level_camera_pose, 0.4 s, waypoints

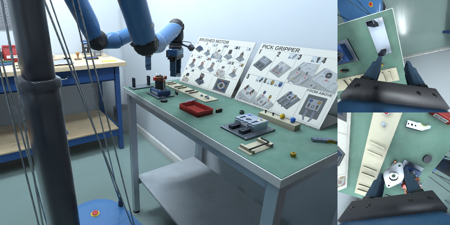R 37 267 1272, 1 100 1, -40 1 -92, 53. L -117 273 1464, 0 100 0, -13 0 99, 62. Base. Camera 380, 0 36 93, 100 -1 0
R509567568501600501460501408053 L471568616500600500487500599062 B500500500

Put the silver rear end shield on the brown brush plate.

R492558563501600500461500408043
